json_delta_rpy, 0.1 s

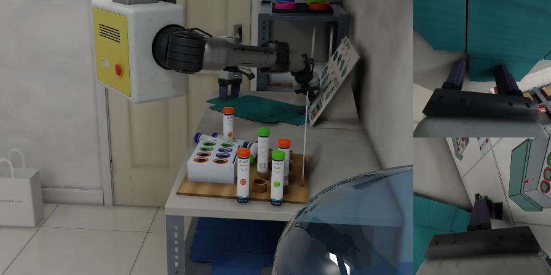R 760 41 917, 55 16 -82, 63 -73 28, 0. L 577 352 876, -10 -2 -99, -97 -23 11, 61. Base. Camera -742 -1607 1528, 49 80 -34, 85 -53 0

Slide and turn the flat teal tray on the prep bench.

{"right": {"grip": 0.04}, "left": {"position": {"x": -1.9, "y": -0.4, "z": -0.1}, "rotation": {"roll": -0.4, "pitch": -0.1, "yaw": 0.3}, "grip": 0.64}}
